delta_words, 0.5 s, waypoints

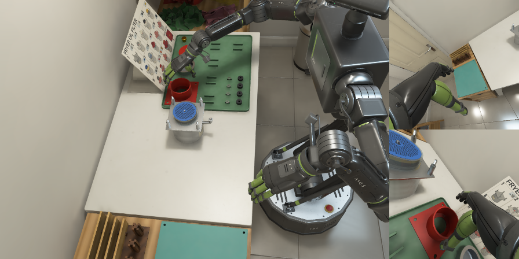R -183 1229 1141, -13 99 -6, -91 -14 -39, 96, tips 15 -21 118, 21 114 119, 4 116 120, -13 116 116, -28 112 97. L 129 870 409, 0 100 0, 100 0 6, 96, tips 15 12 123, 21 -106 124, 4 -106 125, -13 -107 122, -28 -104 102. Base. Camera 2087, -8 82 57, 100 9 0

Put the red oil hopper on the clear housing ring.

R down 3 near 2 tipaway 0t500500500i500500501r500500500l500500500 L right 0 B500500500
